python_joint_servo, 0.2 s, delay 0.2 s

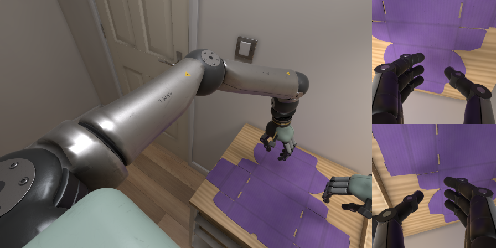R joints 104 31 -126 87 -50 18 60, 609 -179 935, 5 19 -98, 3 98 19, 34, tips 0 -27 145, 23 25 147, 0 25 147, -23 25 147. L joints 95 7 -117 54 -59 24 51, 680 45 935, 3 -21 -98, 4 98 -21, 34, tips 0 27 145, 23 -25 146, 0 -25 146, -23 -25 146. Torso joints 787. Base. Head 38 45. Camera 123 56 1516, 55 44 -71, 62 -78 0
right.servo_j([1.823, 0.548, -2.207, 1.513, -0.881, 0.308, 1.049])
right.gripper.move(0.034)
right.move_thumb(0.000, -0.027, 0.145)
right.move_index(0.023, 0.025, 0.147)
right.move_middle(0.000, 0.025, 0.147)
right.move_ring(-0.023, 0.025, 0.147)
left.servo_j([1.651, 0.119, -2.035, 0.944, -1.038, 0.425, 0.898])
left.gripper.move(0.034)
left.move_thumb(0.000, 0.027, 0.145)
left.move_index(0.023, -0.025, 0.146)
left.move_middle(0.000, -0.025, 0.146)
left.move_ring(-0.023, -0.025, 0.146)
torso.move(0.787)
base.move(0.000, 0.000, 0.000)
head.move(0.671, 0.780)

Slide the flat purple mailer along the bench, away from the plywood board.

right.servo_j([1.823, 0.555, -2.208, 1.516, -0.878, 0.307, 1.046])
right.move_thumb(0.000, -0.028, 0.145)
left.servo_j([1.652, 0.114, -2.036, 0.943, -1.040, 0.423, 0.902])
left.move_index(0.023, -0.025, 0.147)
left.move_middle(0.000, -0.025, 0.147)
left.move_ring(-0.023, -0.025, 0.147)
base.move(0.007, 0.027, 0.019)
